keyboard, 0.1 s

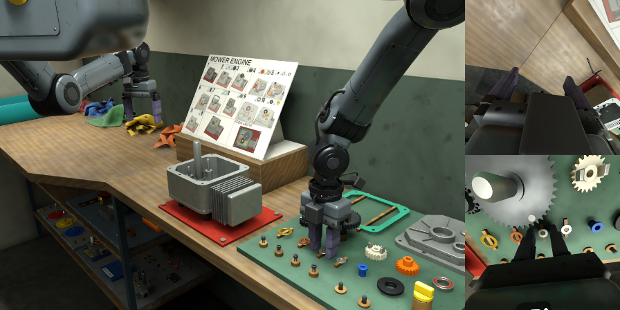R 176 489 745, 0 100 0, 64 0 -76, 32. L -304 328 1286, 0 100 0, 94 0 -35, 94. Base. Camera 521, -1 34 94, 100 4 0

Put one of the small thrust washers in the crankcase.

R> x17
